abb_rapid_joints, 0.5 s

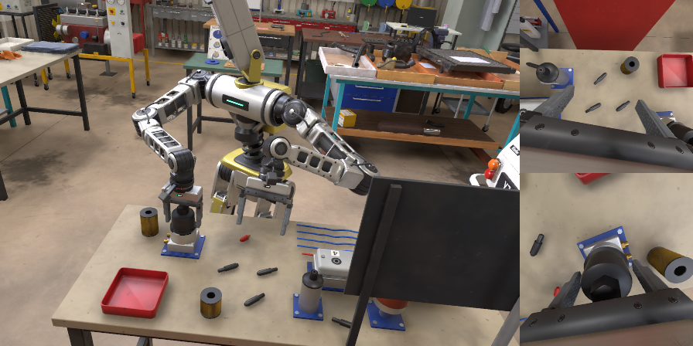R joints 76 -2 -87 71 -104 89 48, 438 82 102, 0 0 -100, 43 -90 0, 88. L joints 28 68 -17 127 -122 99 58, 414 355 211, 41 15 -90, 34 -94 0, 110. Torso joints 453. Base. Camera 1097 807 822, -72 -50 -49, -60 80 7
T_ROB_R: MoveAbsJ [76.4,-2.5,-86.5,71.5,-104.1,89.3,48.0], vmax, fine, tool0;
T_ROB_R: g_MoveTo 88.4;
T_ROB_L: MoveAbsJ [28.2,67.8,-16.6,127.1,-121.9,99.3,57.6], vmax, fine, tool0;
T_ROB_L: g_MoveTo 110.0;
Set_torso [453.1];
Set_base [0.0,0.0,0.0];

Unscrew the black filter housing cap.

T_ROB_R: MoveAbsJ [73.2,-3.2,-82.1,71.1,-108.8,92.9,115.2], vmax, fine, tool0;
T_ROB_L: MoveAbsJ [28.3,67.8,-16.5,127.1,-121.8,99.3,57.5], vmax, fine, tool0;
Set_base [-0.2,0.0,0.0];
